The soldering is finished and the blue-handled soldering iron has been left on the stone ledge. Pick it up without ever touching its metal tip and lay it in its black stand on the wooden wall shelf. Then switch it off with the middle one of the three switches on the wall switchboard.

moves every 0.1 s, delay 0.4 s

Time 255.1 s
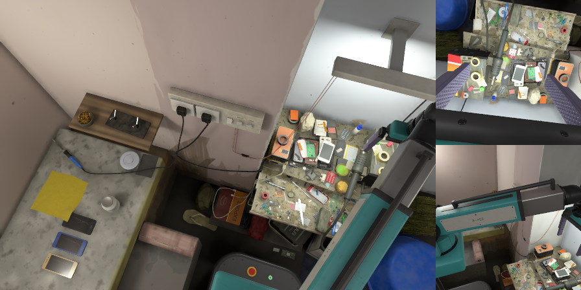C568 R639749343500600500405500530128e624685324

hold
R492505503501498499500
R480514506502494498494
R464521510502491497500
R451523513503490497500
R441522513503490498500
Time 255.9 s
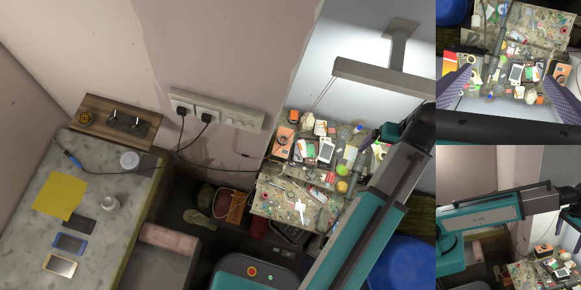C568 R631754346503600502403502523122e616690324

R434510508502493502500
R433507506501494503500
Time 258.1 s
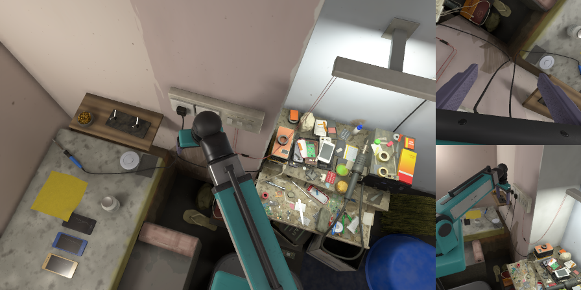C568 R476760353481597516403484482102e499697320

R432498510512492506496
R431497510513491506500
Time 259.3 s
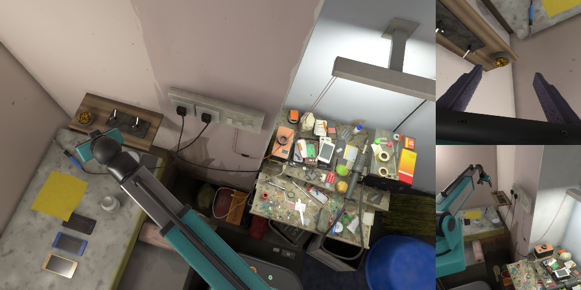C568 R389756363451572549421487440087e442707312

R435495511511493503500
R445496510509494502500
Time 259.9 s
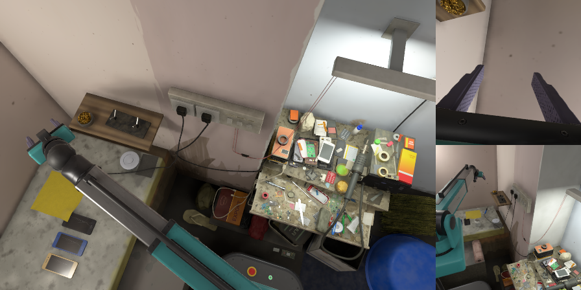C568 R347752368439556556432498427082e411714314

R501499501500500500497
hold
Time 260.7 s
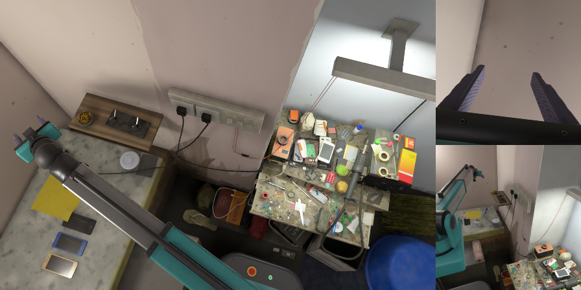C568 R341752370437554556433500425079e406715316

R500507500e500507500
R500510500e500510500
R500513500e500513500
R500516500e500516500
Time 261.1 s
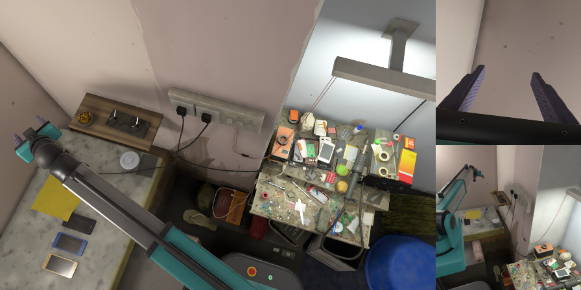C568 R341752370437554556433500425079e406716316

R500519500e500519500
R500522500e500522500
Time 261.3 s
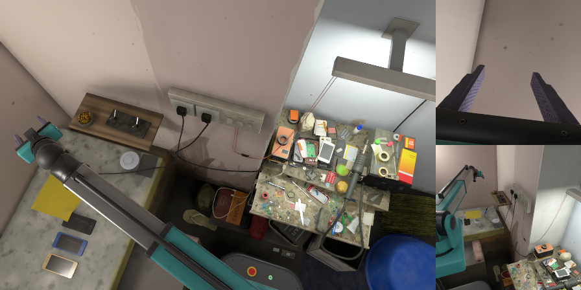C568 R341754370437554556433500425079e406718316

R500524500e500524500
R500522501e500522501
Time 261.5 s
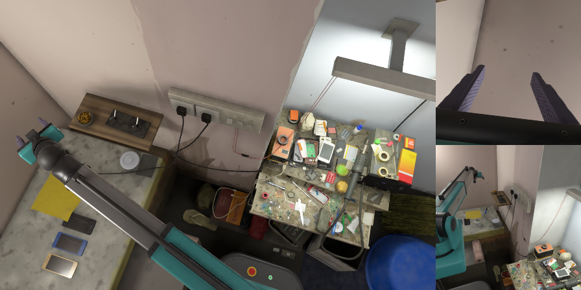C568 R341757369437554556433500425079e406721316

R500520501e500520501
R500519500e500519500
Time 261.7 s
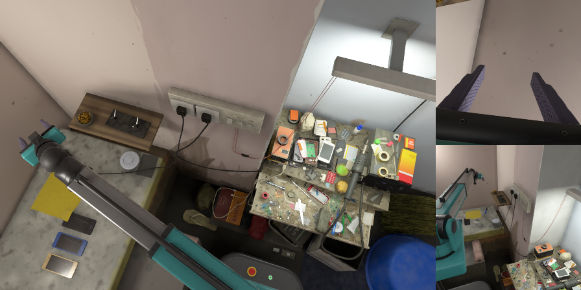C568 R341762369437554556433500425079e406726316

R500518500e500518500
R500517500e500517500
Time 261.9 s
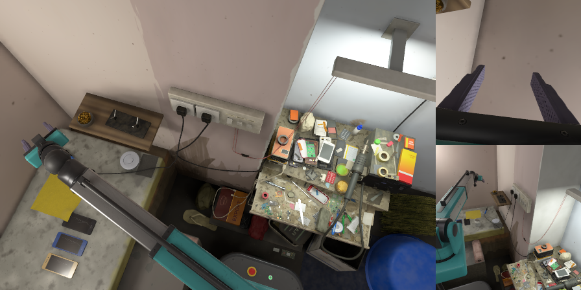C568 R341767369437554556433500425079e406731316

R501515500e500516500
R500519500e500519500
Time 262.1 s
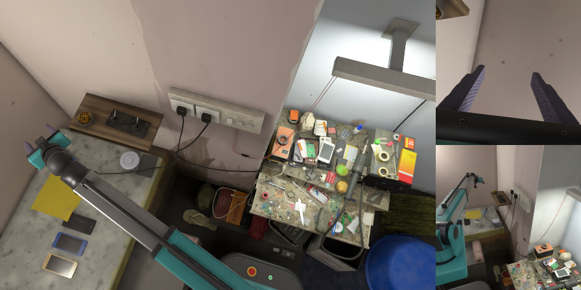C568 R341771370437554556433500425079e406735316

R500519500e500519500
R500520500e500520500
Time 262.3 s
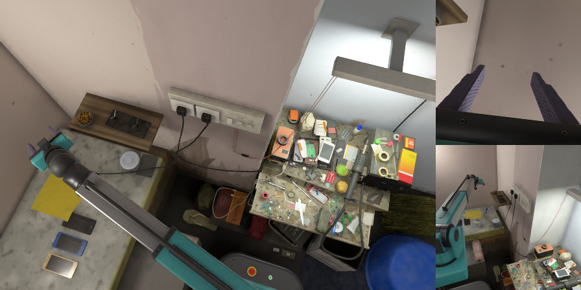C568 R341775370437554556433500425079e406739316

R500519500e500520500
R500521500e500521500
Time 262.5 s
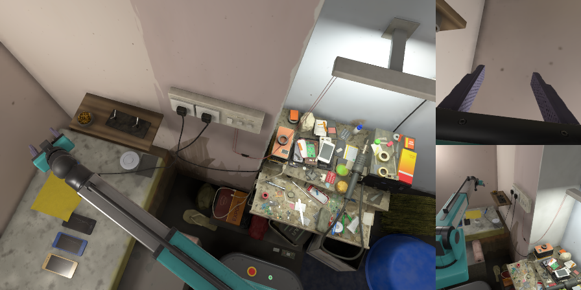C568 R341778370437554556433500425079e406742316

R500519500e500519500
R500518500e500519500
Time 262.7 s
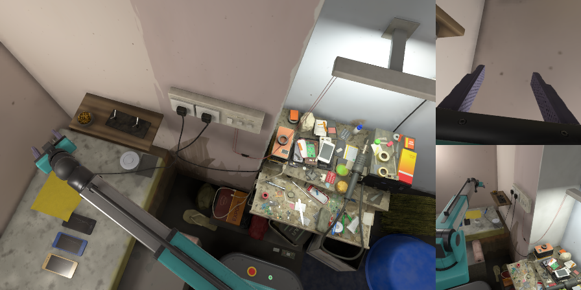C568 R341783370437554556433500425079e406747316

R500521500e500521500
R500519500e500519500
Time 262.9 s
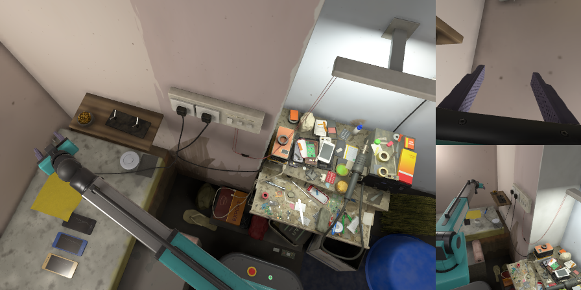C568 R341787370437554556433500425079e406751316

R500517500e500518500
R501520500e500521500
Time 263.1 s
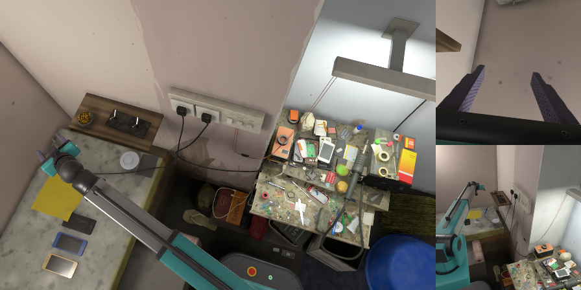C568 R341791370437554556433500425079e406755316

R500523500e500523501
R500522501e500522501
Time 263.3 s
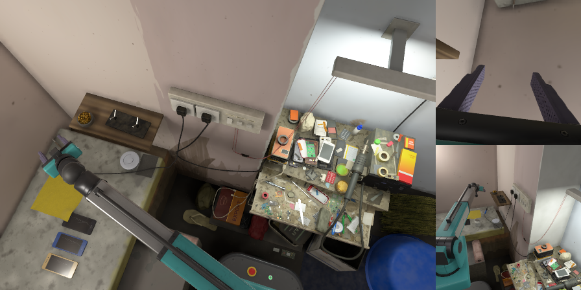C568 R341796369437554556433500425079e406759316

R500521501e500521501
R500519500e500519500
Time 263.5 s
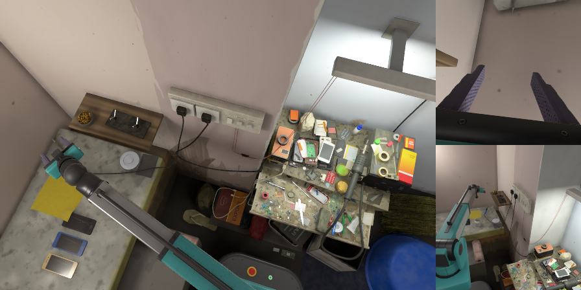C568 R341799369437554556433500425079e406763316

R500518500e500518500
R500517500e500518499
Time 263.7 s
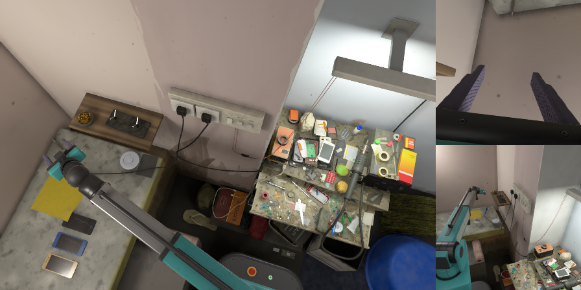C568 R341804369437554556433500425079e406768316

R500520500e500520500
R500521500e500521501
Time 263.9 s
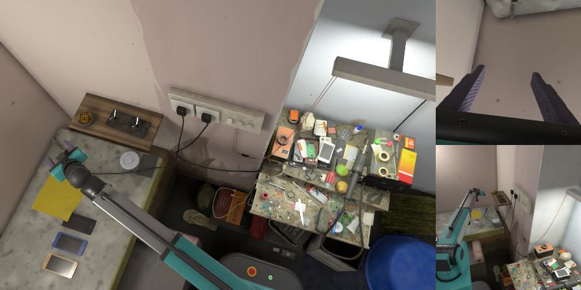C568 R341809370437554556433500425079e406772316

R500520500e500520500
R501519500e500519500
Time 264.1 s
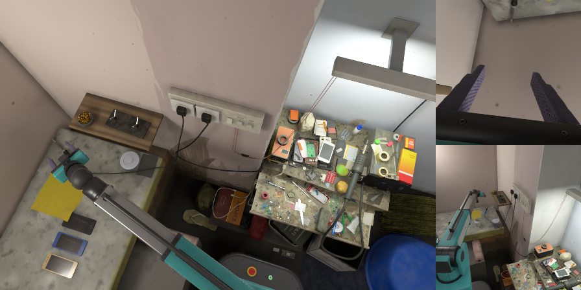C568 R341812370437554556433500425079e406776316

R500516500e500517500
R500520500e500520500
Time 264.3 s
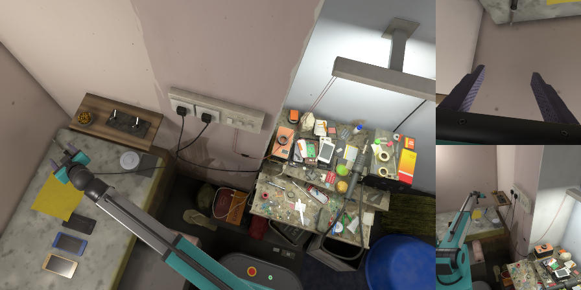C568 R341817370437554556433500425079e406781316

R500519500e500519500
R500518500e500519500
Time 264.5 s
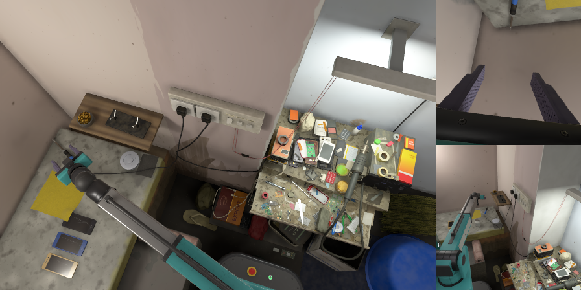C568 R341821370437554556433500425079e406785316

R500520500e500521500
R500523500e500523500
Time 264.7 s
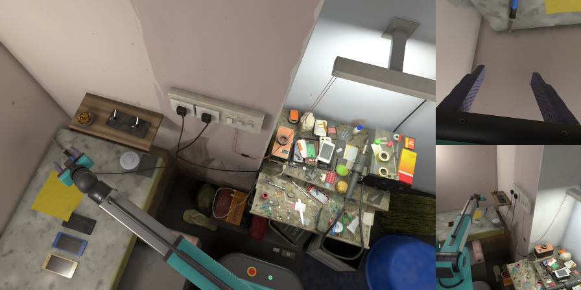C568 R341824370437554556433500425079e406789316

R500522500e500522500
R500520500e500521500
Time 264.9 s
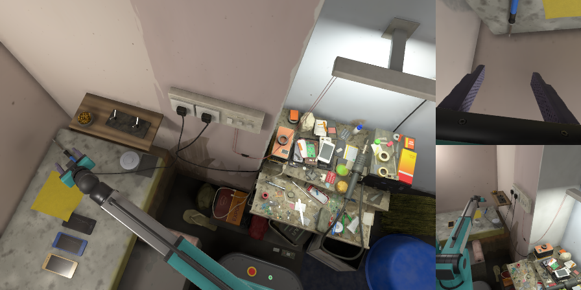C568 R341829370437554556433500425079e406792316

R500521500e500521501
R500520500e500520501
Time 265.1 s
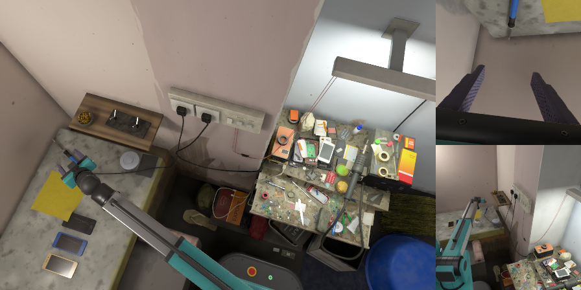C568 R341833370437554556433500425079e406797316

R500519501e500520501
R500519501e500520500
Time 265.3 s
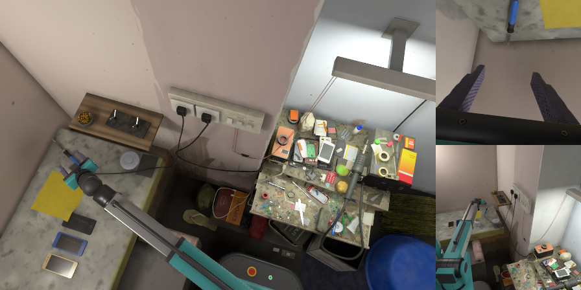C568 R341838369437554556433500425079e406802316

R500517500e500518500
R501513500e501514500
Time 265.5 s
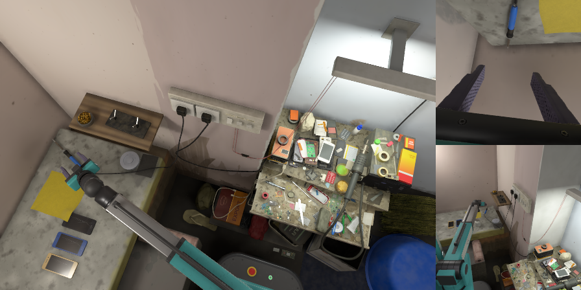C568 R341842369437554556433500425079e406806316

R500509500
R500506500e500506500
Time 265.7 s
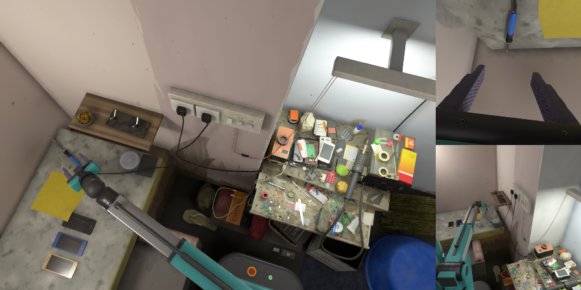C568 R341846370437554556433500425079e406810316

R500504500
hold
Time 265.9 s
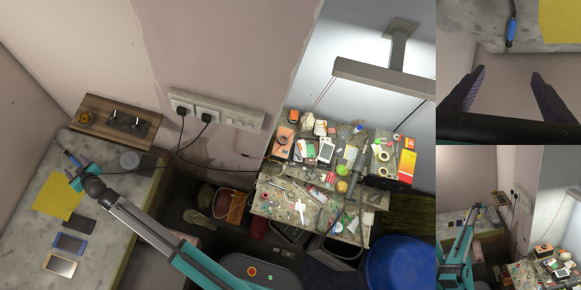C568 R341850370437554556433500425079e406813316

hold
R493509507500500500495
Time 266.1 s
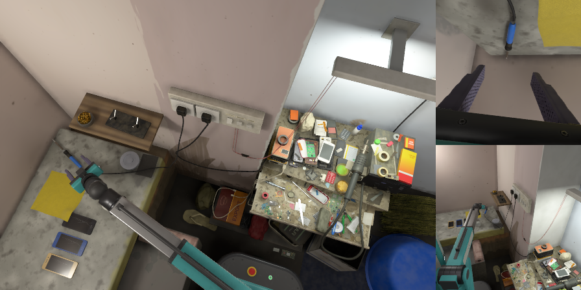C568 R341851370437554556433500425079e406814316

R485518515499500500486
R477527522499500499500
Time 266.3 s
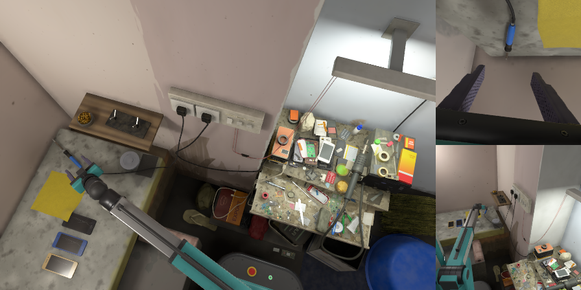C568 R341852370437554556433500425079e406815316

R474530524499500499480
R474533524499500499500
